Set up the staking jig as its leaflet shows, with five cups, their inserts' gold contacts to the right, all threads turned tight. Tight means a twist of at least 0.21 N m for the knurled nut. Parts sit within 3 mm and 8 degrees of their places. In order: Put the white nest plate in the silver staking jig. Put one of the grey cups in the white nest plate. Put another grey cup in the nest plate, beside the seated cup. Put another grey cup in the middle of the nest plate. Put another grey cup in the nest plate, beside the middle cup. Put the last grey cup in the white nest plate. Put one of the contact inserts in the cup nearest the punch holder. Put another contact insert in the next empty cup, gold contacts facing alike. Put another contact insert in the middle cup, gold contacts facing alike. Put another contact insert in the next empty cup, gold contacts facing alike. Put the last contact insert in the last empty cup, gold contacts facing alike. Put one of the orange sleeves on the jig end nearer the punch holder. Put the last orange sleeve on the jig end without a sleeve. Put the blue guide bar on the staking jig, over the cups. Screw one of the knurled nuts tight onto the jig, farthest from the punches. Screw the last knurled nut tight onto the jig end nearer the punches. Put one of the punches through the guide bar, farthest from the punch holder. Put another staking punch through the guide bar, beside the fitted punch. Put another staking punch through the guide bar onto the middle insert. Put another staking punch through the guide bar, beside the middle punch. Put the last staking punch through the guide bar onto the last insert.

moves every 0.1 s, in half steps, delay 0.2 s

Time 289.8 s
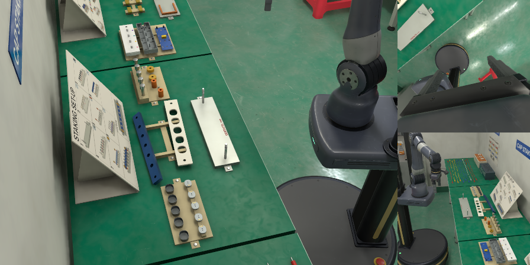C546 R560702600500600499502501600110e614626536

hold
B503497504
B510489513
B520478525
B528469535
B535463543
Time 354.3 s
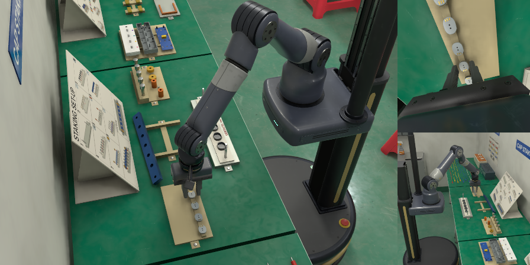C546 R500782457501600500403500474022e540659498

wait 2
R500484504
R501466512
R505454537
R510452564
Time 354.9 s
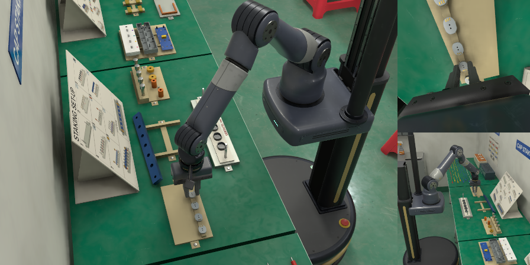C546 R500779457500600500403500474020e541657499

R511464586
R512480598
R514492603
R514496605502500501500
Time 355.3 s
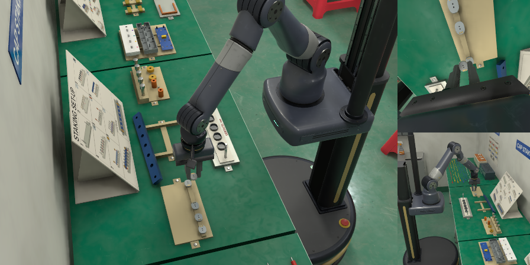C546 R502771472500600499403500474020e544647510

R514498605
R514498605
R514500605
R512500604
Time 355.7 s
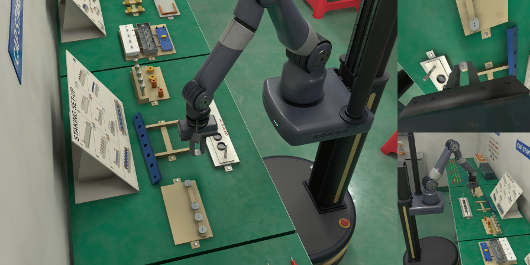C546 R505770494500600499403500474020e545640522

R512500604
R514500605
R514500603
R514500605502498501500
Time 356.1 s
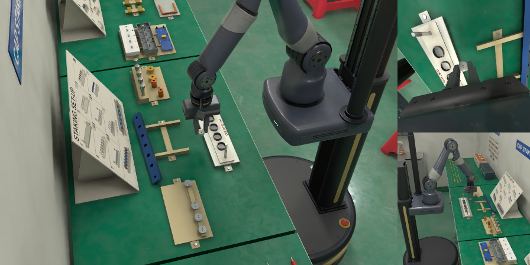C546 R507770517500600499403500474020e546637534

R512502604
R512508600
R509514577
R507518552
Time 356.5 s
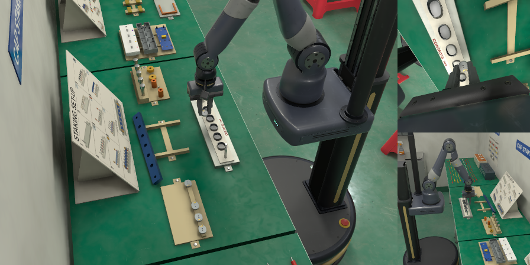C546 R510771540500600499404500473020e546635546

R503514528
R500508513502500501500
hold
hold
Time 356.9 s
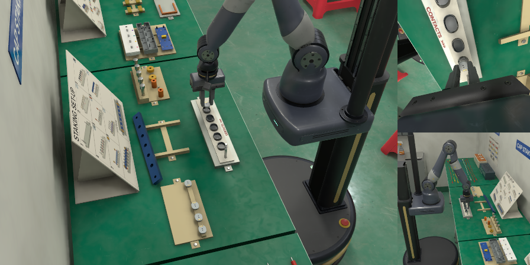C546 R511774550500600500404500473020e544637550

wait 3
R501500498
hold
hold
R500500500
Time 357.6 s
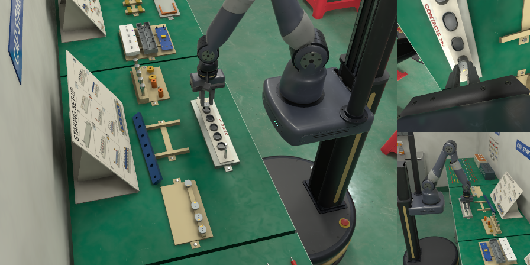C546 R511774550500600500404500474020e543637550

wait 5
R502506501500502500500
R502512501
R502514501500502500500
R502514501
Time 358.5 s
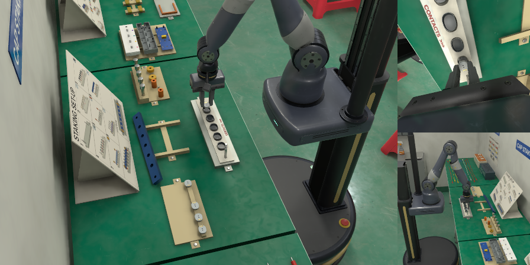C546 R511775550500600500403500474020e542638550

R502512501
R502510501
hold
hold
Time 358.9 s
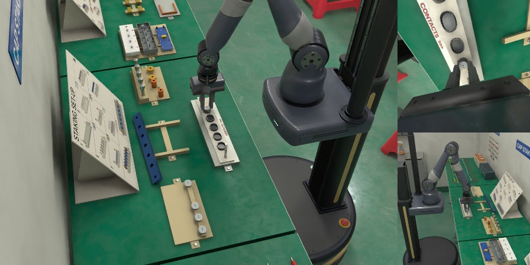C546 R512779550500600500403500475020e539639550

hold
R500500500500500500510
hold
hold
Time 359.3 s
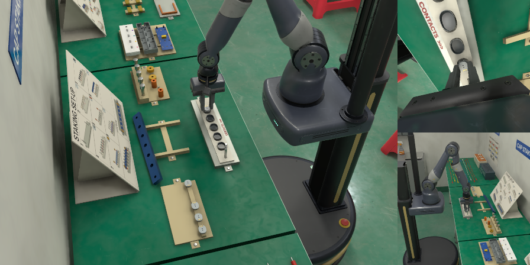C546 R512779550500600500403500475022e539640550

hold
hold
hold
R500480500
R499462493
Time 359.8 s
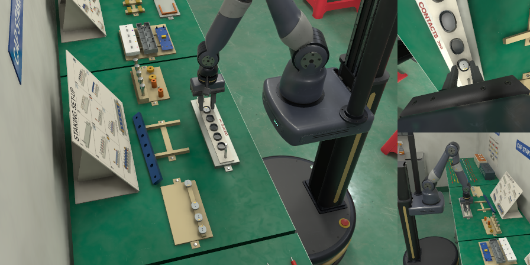C546 R512779550500600500403500475030e539640550

R497454468
R492454441
R486466419
R483482402
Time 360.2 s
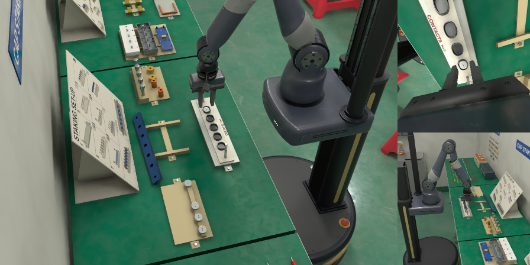C546 R510770543500600500403500475030e548634546

R482494395
R481500392
R483502393
R483500393
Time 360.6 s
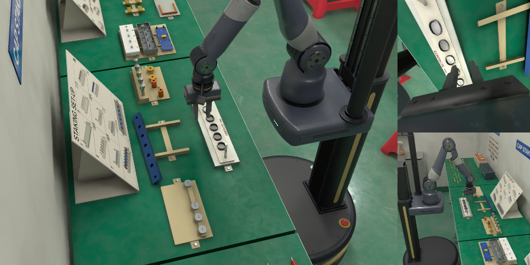C546 R506767520500600501403500475030e548636534

R481500392497498501500
R481500392
R481500392498500499500
R481502392
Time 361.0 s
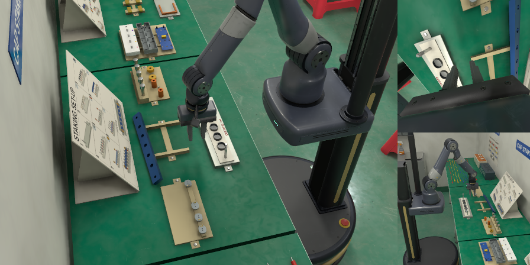C546 R502767496499600501403500474030e546640522

R482512395
R484522405
R488532431
R492536459
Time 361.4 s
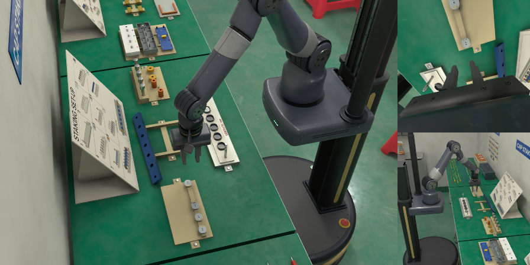C546 R498770473500600501403500474030e542649509

R496524485
R499510497
hold
R501500503
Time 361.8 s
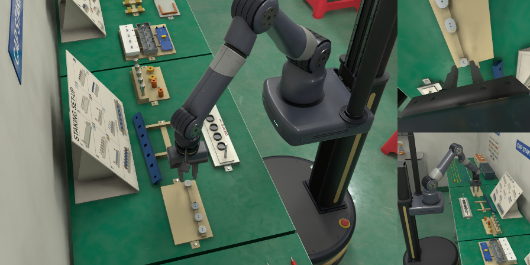C546 R497776467500600501403500474030e540654505

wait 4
R503498503
hold
hold
hold
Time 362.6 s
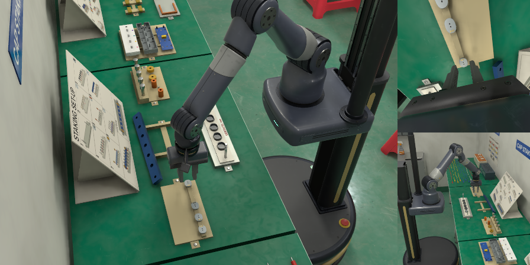C546 R497776467500600500403500474030e540654505

R501506503498500499500
R501516503
R502522501
R502522501
R502514501
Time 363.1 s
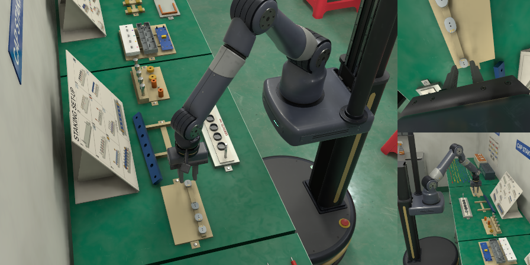C546 R497779467500600500403500474030e539655504

R501506503
hold
hold
R501498503500500500470
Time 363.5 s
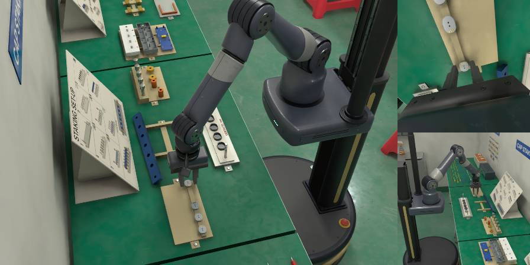C546 R497782467500600500403500474030e538657503

hold
hold
hold
hold
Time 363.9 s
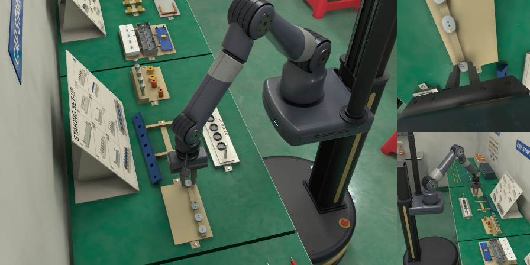C546 R497782467500600500403500474020e538657503

hold
R501480503
R502462505
R505454518500510500500
R509458533500526500500
R514472557498550499500
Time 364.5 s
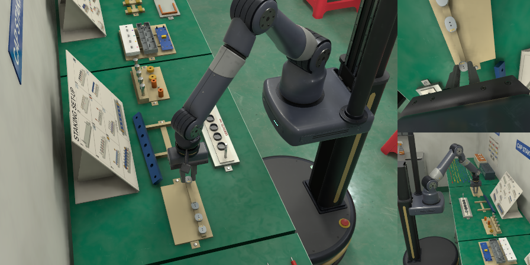C546 R498775469500600500403500477020e540652506

R517486574498574499500
R521494580500590500500
R520498577500596500500
R517500574500598500500
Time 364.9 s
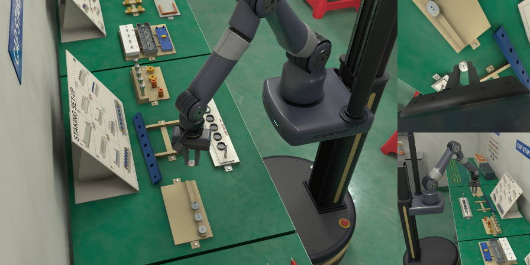C546 R501771483500600499404500529020e543645515

R517500569499598497500
R518500567499600497500
R517500565500598500500
R517500565500598500500
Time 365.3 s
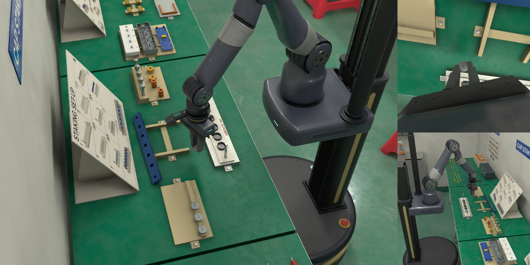C546 R505771498500600499451501587020e544641522

R516500567500602500500
R516498567498600499500
R517500569499602497500
R519500570501598498500
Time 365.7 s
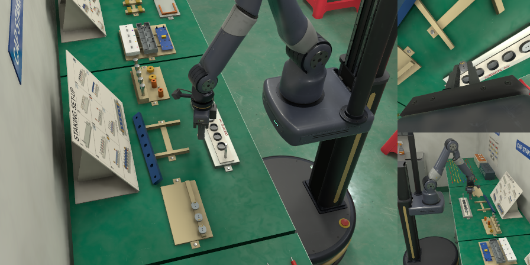C546 R508771513500600499525501597020e546638530

R519500575500596500500
R520500582500594500500
R521502580500584500500
R515508559500558500500
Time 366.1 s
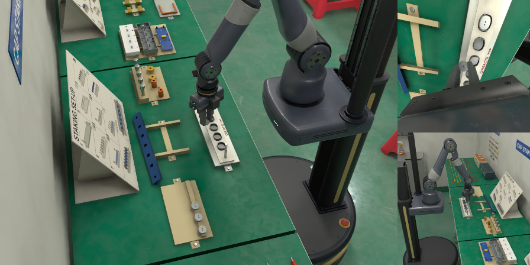C546 R512772529500600499584501554020e547636539

R509514537502532501500
R503514517503512499500
R501506507500504500500
R501502503
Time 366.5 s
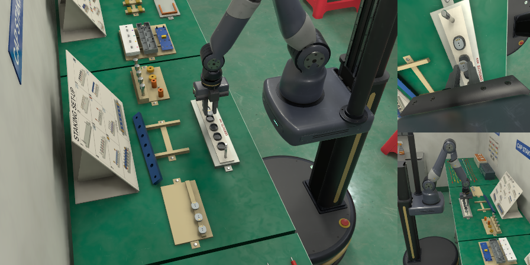C546 R514774538500600500596500527020e545636543

R502500501500500500500
hold
hold
hold
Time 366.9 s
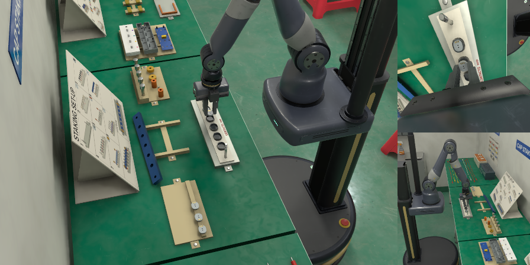C546 R514774538500600500597500526020e545636543

hold
R500500500
R499500497
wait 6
R504506502
R504512502
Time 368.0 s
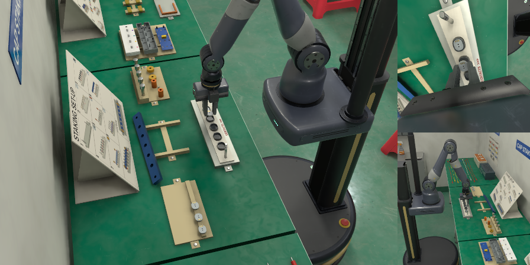C546 R514775538500600500597500526020e545636543

R504514502
R502512501
R502510501
R500508500
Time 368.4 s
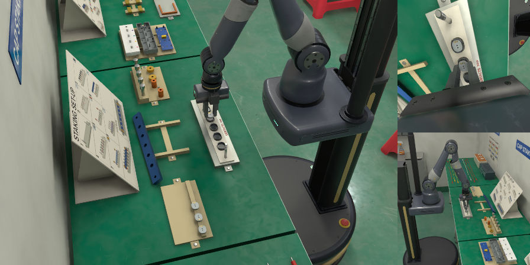C546 R515777538500600500597500526020e542638543

R500506500
hold
hold
R501498503
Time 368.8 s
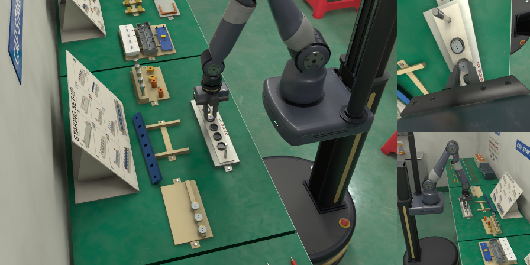C546 R515779538500600500597500526020e540639542

R501498503500500500510
hold
hold
hold
hold
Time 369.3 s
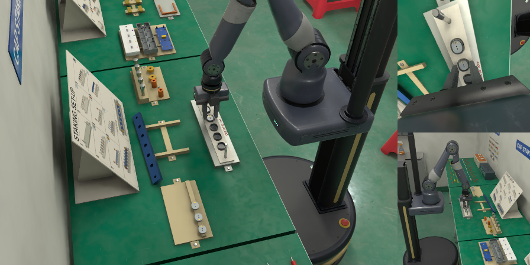C546 R515779538500600500597500526030e540639542

hold
R501482498
R501464494500500500503
R498454471
R494452445
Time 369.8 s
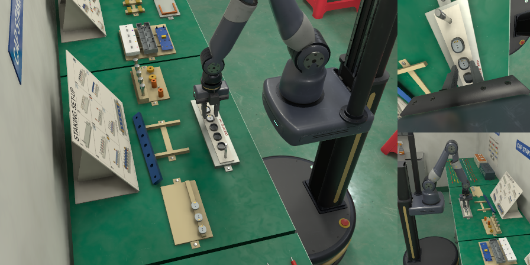C546 R515775538500600500597500526032e544637542

R490466421
R488482406
R487494399
R486498395
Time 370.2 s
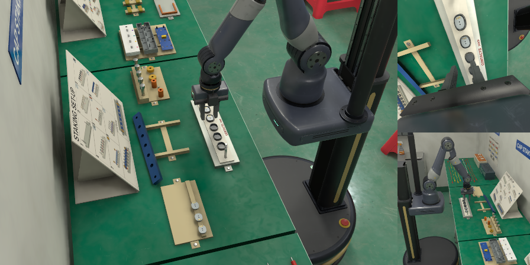C546 R512767519500600500597500526033e551634535

R485500392
R486500397
R485500392
R488500396
